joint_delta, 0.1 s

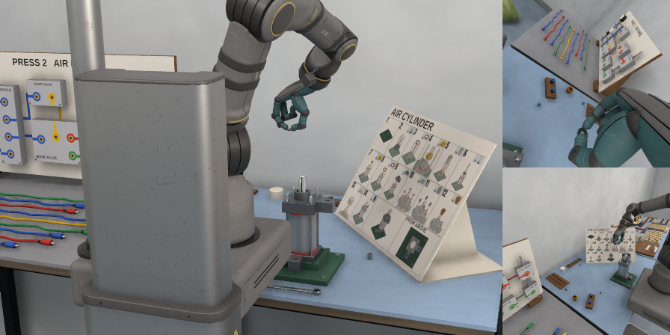R joints 127 26 109 123 14 64 -91, 347 -45 1071, 1 0 -100, 36 93 0, 3, tips 15 27 90, 15 49 92, 6 37 53. Torso joints 583. Base. Camera -1058 -487 1414, 90 34 -27, 35 -94 -2

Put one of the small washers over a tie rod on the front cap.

R574571527572423557413497t501508496i502491495m500501499
